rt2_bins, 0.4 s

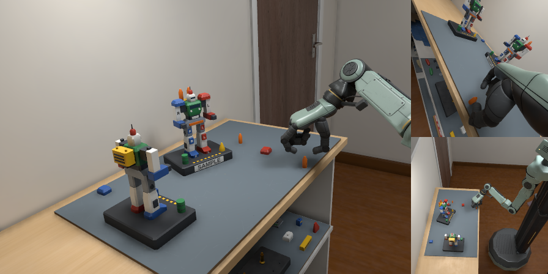R 497 -139 52, 6 4 -100, 83 55 7, 26, tips 22 25 129, 22 87 131, 8 53 89, -13 48 79. Base. Camera 137 724 476, 61 -71 -36, -78 -62 -8

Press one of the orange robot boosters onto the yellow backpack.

0 128 128 105 128 128 128 218 128 132 128 128 121 129 128 128 128 128 128 128 128 128 128
